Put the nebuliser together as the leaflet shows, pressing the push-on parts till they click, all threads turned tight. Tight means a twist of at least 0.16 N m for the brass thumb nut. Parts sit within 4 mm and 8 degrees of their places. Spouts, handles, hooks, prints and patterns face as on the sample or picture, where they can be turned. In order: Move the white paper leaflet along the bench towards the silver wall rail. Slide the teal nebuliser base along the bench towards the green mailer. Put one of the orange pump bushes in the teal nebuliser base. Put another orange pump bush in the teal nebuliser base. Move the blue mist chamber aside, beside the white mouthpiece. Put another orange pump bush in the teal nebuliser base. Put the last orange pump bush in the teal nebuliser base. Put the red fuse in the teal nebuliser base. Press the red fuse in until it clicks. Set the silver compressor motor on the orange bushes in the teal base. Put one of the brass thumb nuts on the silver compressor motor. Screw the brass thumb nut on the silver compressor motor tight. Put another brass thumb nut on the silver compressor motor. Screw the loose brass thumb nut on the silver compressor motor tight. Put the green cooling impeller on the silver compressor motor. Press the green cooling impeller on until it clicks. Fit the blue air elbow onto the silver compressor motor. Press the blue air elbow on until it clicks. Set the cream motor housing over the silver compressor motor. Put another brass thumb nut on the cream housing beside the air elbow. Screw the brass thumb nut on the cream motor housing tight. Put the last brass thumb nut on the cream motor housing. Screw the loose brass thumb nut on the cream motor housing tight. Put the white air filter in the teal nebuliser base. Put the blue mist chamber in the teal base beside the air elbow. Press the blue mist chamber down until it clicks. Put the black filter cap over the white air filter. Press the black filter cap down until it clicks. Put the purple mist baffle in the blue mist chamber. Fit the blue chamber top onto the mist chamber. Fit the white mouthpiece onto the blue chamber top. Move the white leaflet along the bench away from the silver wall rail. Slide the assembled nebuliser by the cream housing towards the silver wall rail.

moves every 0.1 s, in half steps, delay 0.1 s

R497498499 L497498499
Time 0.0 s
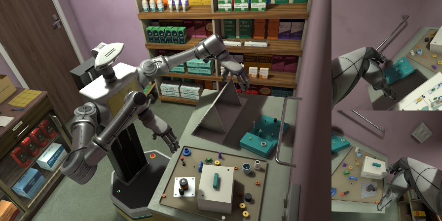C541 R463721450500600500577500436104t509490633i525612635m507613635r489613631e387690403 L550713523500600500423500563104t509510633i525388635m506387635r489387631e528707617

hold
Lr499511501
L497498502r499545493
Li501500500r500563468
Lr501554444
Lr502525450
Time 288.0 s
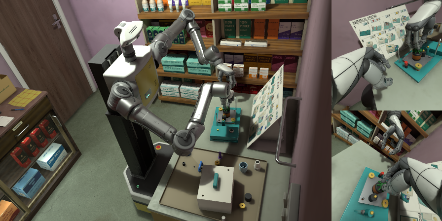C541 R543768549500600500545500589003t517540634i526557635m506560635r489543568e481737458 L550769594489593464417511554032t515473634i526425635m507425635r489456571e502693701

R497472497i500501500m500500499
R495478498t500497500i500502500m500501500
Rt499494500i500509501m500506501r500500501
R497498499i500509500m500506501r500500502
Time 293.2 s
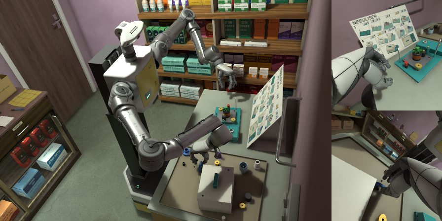C541 R496782464495600502406495532023t515531635i526570636m506570635r489543571e450708423 L550768594489593464417511554032t515473634i526425635m507425635r489456571e502693702

R498520501500498500500t501506500i500493500m500495500
R497512499t501505500i500493500m500494500
Rt500501499i500498499m500498499
Rt501506498i499496498m500497498r500500499
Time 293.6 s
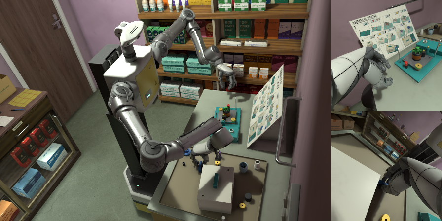C541 R496786464495600502405494531011t516537635i526563636m506565636r489543571e450711424 L551768594489593464417511554032t515473634i526425635m507425635r489456571e502693702

Rt501512496i499494497m500495497r500500497
Rt502517494i498492497m500492497
Rt501516495r500500497
R498496501t501515495r500500497
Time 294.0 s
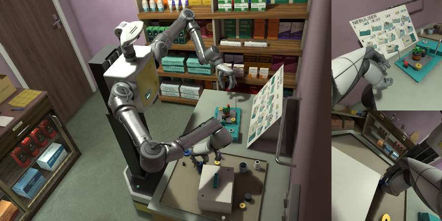C541 R496786464495600502405494531007t517539633i526562635m507563634r489543568e450712424 L550768594489593465417511554032t515473634i526425635m507425635r489456571e502693702

R498482501t501515495r500500497
R499468503500502500500t501515495r500500497
R503460507500510500500t501515495r500501497
R506460517500518500500t501515495r500501497
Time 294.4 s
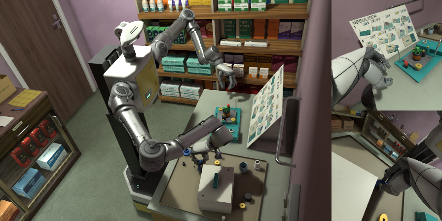C541 R496782465495600502406495533007t517539634i525562635m507563635r489544565e450710423 L550768594489593464417511554032t515473634i526425635m507425635r489456571e502693702

R513462523500528500500t501515495r500501497
R514464527500534500500t501514495
R516468530500540500500t500514495r500501498
R516468532500540500500t500514495e499482498
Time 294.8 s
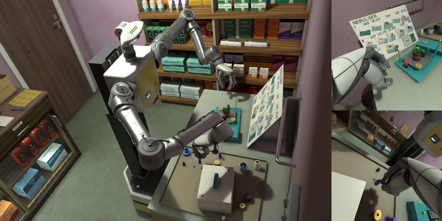C541 R499774470495600502414495551007t517539634i525562635m507563635r489545561e450706423 L551768594489593464417511554032t515473634i526425635m507425635r489456571e502693702

R516470532502540499500t500514495r500502499e497482497
R516472532502542499500t500514495e494482496
R516476532502542499500t500514495e495488498
R516476532500540500500t500514495e495494498
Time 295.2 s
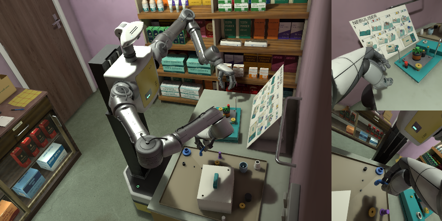C541 R503769476496600504433495574007t517539634i525562635m507563635r489547560e449703422 L550769594489593464417511554032t515473634i526425635m507425635r489456571e502693702

R516476532500540500500t500514495e492490495
R516478532502542499500t500514495m499493497
R516478532501542497500t500514495
R517480534501542497500t500514495
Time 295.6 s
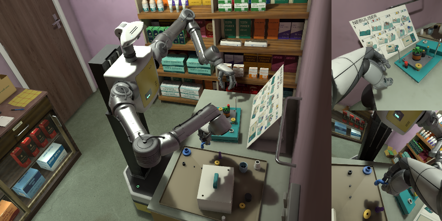C541 R507764483497600504457495590007t517539634i525562635m506563635r489547560e447700421 L551768594489593464417511554032t515473634i526425635m507425635r489456571e502693702

R514480533502540499500t500514495
R516480532502540499500t500514495i499493498
R516482532500540500500t500514495
R516484532499540498500t499514495
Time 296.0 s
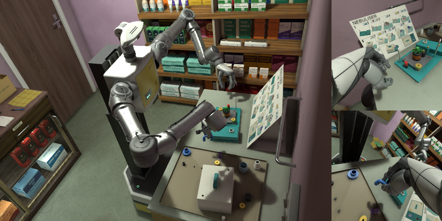C541 R511760490498600505484495599007t517539634i525563635m506563635r489547560e445698421 L550768594489593464417511554032t515473634i526425635m507425635r489456571e502693702

R516484532501542497500t499514495e495484498
R516484532501542497500t499514495e493478498
R514484533502540499500t499514495
R515486535500540500500t499514495
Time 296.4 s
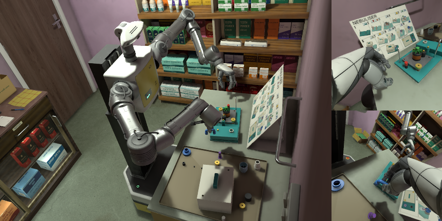C541 R515757497500600505513495599007t517539634i525562635m506563635r489547560e444694420 L550769594489593464417511554032t515473634i526425635m507425635r489456571e502693702

R517484534499542498500t499514495
R516488532499542498500t499514495
R516488532501540497500t499514495
R514490533501540497500t499514495
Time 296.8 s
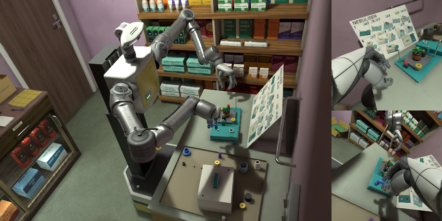C541 R519755504501600504541496591007t517539634i525562635m506563635r489547560e445691421 L550768594489593464417511554032t515473634i526425635m507425635r489456571e501693702

R515490535501540497500t498514495
R515490535499542498500t498514495
R516492532499542498500t498514495m500493496
R516492532501542497500t498514495
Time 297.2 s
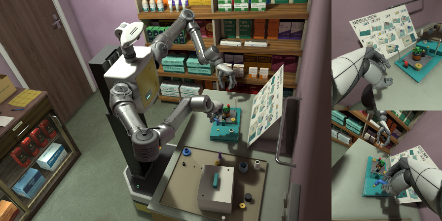C541 R523753511503600503566496575007t517539634i525562635m506563635r489547560e448692422 L550768594489593465417511554032t515473634i526425635m507425635r489456571e501693702

R516494532502540499500t498514495
R517494534500542500500t498514495m500493497
R517496534500542500500t498514495
R515498535499542498500t498514495
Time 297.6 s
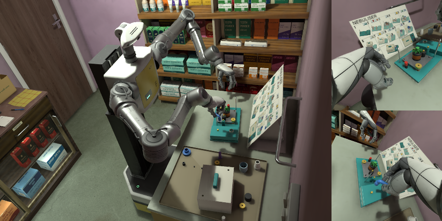C541 R527752517504600503585496553007t517539634i525562635m507562634r489547560e456699425 L550768594489593465417511554032t515473634i526425635m507425635r489456571e501693702

R514500533499540498500t498514495
R514502533499540498500t498514495
R516504532500540500500t498514495
R517506534500540500500t498514495
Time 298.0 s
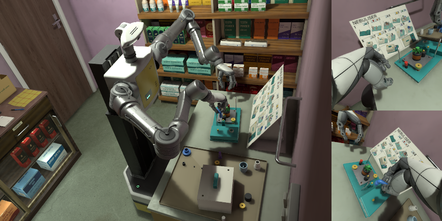C541 R530752524505600502596495527007t517539634i525562635m507563634r489547560e467705433 L550768594489593465417511554032t515473634i526425635m507425635r489456571e501693702

R517510534500540500500t497514495
R516516532499542498500t497514495i499493498
R514522531497540499500t497514495
R513528529498536501500t497514495
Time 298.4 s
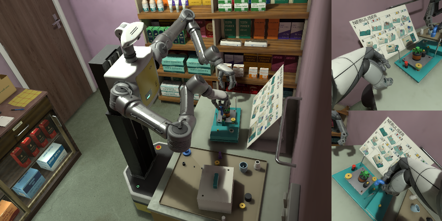C541 R534755531505600500600495498007t517539634i525562635m507563634r489547560e479710444 L551769594489593465417511554032t515473634i526425635m507425635r489456571e501693701

R512540526500530500500t497514495
R510548520500524500500t497514495
R504548511500516500500t497514495
R500542504t497514495
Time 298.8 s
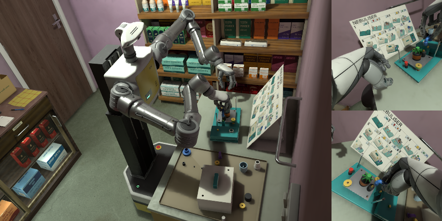C541 R537763536504600499597496478007t517539634i526562636m507563634r489547560e486717455 L551769594489593465417511554032t515473634i526425635m507425635r489456571e501693701

R498526501499502498500t497514495
R497508499t497514495
Rt497514495
Rt497514495
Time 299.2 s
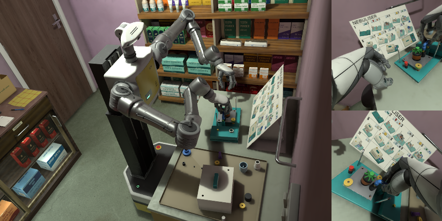C541 R537768537505600499597495476007t517539634i526562636m507563634r489547560e486722457 L550768594489593464417511554032t515473634i526425635m507425635r489456571e501693701

Rt497514495
Rt497514495
Rt497514495
Rt497514495
Rt497514495
Rt497514495
Rt496514495
Rt496514495
R497498497502500499500t496514495
R494500496505502496500t496514495
R493504494507502495500t496514496
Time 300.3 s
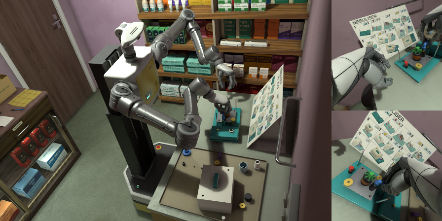C541 R537768536505600500597495476007t517539634i526562636m507563634r489547560e486722457 L551768594489593464417511554032t515473634i526425635m507425635r489456571e501693701

R494508496t496514496
R496508500t496514495
R498506501t496514495
R498506501t496514495
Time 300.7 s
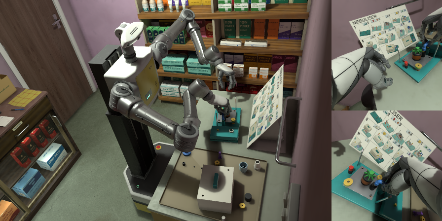C541 R537769536507600502597494475007t517539634i526562635m507562634r489547560e484724455 L550768594489593464417511554032t515473634i526425635m507425635r489456571e501693701

R497506499t496514495
Rt496514495
R497504497t496514495
Rt496513495
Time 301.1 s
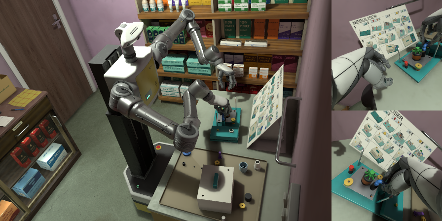C541 R537770536507600502597494475007t517539634i526562636m507563634r489547560e484725455 L550768594489593464417511554032t515473634i526425635m507425635r489456571e501693701

Rt496514495
Rt496514495
Rt498507498i500497499m500496499
R497498499t500500501i500499500m500499500
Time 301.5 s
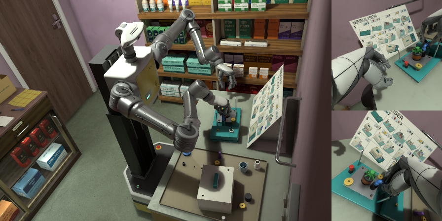C541 R537770536507600502597494475007t517539634i526562635m507563634r489547560e484725455 L551768594489593464417511554032t515473634i526425635m507425635r489456571e502693701

Rt500499500i500501500m500501500
hold
Rt500500499i500501499m500501499
R497498499t500499500i500502500m500501500
Rt499495500i500506500m500505500
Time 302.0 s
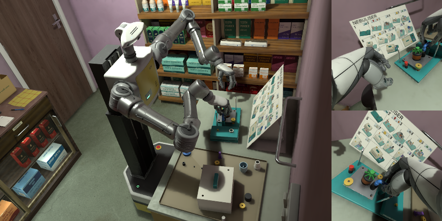C541 R537770536507600502597494475011t516537634i526564635m507564634r489547560e484725455 L551768594489593464417511554032t515473634i526425635m507425635r489456571e502693701

Rt499493500i500506500m500506501r500498505
Rt499495500
Rm500502501r500499506
R497494499r500499506
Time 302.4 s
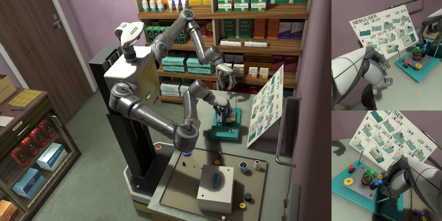C541 R537770536507600502597494475022t515531634i526570635m507570635r489545564e484725455 L551768594489593464417511554032t515473634i526425635m507425635r489456571e501693701

R497490499r500499505
R497486499r500499504
R497482499
R497482499t501503500i500497500m500496500
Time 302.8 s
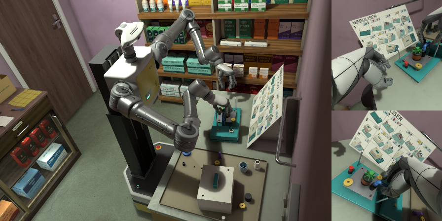C541 R537769536507600502597494475023t515531634i526570635m507570636r489544570e484724455 L551768594489593464417511554032t515473634i526425635m507425635r489456571e501693701

R498486501499500503500t501505500i500495500m500494500
R498492501498500505500
R498494501498500507500t501504500i500495500m500494500
R500496500498500507500t501504500i500495500m500494500
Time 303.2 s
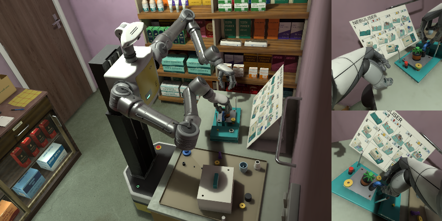C541 R537766536504600501597496475014t516535634i526566635m507565636r489544571e485722456 L551768594489593464417511554032t515473634i526425635m507425635r489456571e501693701

R500498500498500507500i500495500m500494500
R500502500t501503500i500495500m500494499
R497508499499500503500t501503500i500495500m500495499
R497514499t501503500i500495500m500497500
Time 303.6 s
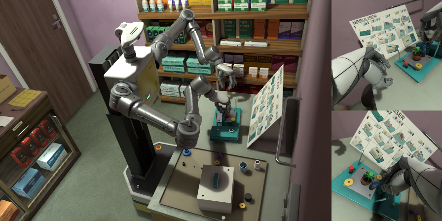C541 R537767536500600500597500475003t517539634i526560636m507557635r489544571e486721457 L551768594489593464417511554032t515473634i526425635m507425635r489456571e501693701

R497518499t501504501i499496500
R497520499e498508501
R497522499t501505500e498508501
R497524497t502516494i498492497m500496498r500500499e496514501
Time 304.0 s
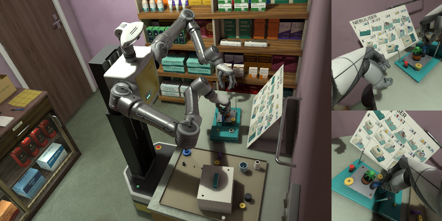C541 R537769536500600500597500475000t517542635i525555636m507552633r489544571e486722457 L550768594489593464417511554032t515473634i526425635m507425635r489456571e502693701

R495528498t503527488i497488495m499492496r500500497e496516501
R497532497t505538479i495482491m498487492
R497536497t506541476i494479490m498484491r500500497
R496536500t505539477r500500497
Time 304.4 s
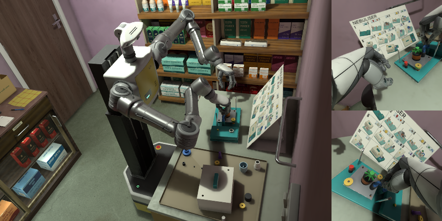C541 R538769536501600500597499475000t518546634i526554635m506548631r489544568e486722457 L550768594489593464417511554032t515473634i526425635m507425635r489456571e502693701

Rt505539477r500500497
R496536500t505539477m499493495r500500497
Rt505539477m499496497r500501497
Rt505539477r500501497
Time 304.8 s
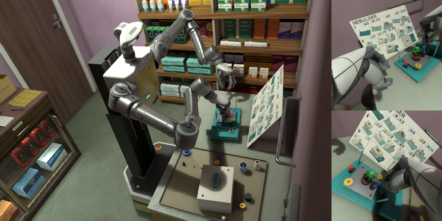C541 R538769536502600501597499475000t518546634i526554636m505539627r489544565e486723457 L550768594489593464417511554032t515473634i526425635m507425635r489456571e502694701

Rt505539477r500501497
R496530500t505539477m500497498
R496518500t505538477r500501498
R496502500t504534481i494481491m500500499r500501500
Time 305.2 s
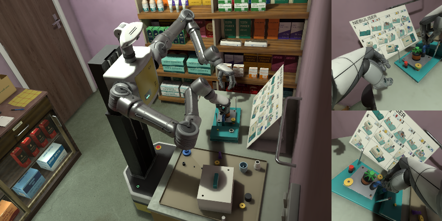C541 R537769536501600501597499475000t518546634i526554636m505539627r489545561e486723457 L550768594489593464417511554032t515473634i526425635m507425635r489456571e502694701

R496484500t501517492i498496498m501511505r500499504
R496476500t499495499i500508499m501519506r500500507
R496478500t497485502i499512500m501521507r500500507
Ri500512501m501518506r500499506
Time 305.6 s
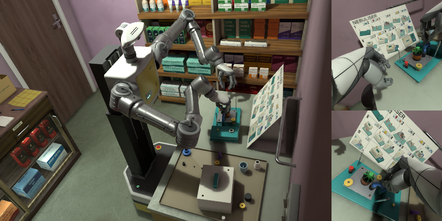C541 R537766536500600500597500475000t518549631i526559636m506549630r489545566e487721457 L551769594489593464417511554032t515473634i526425635m507425635r489456571e501693701

Ri500506500m501514504r500498504
R497500499
hold
hold
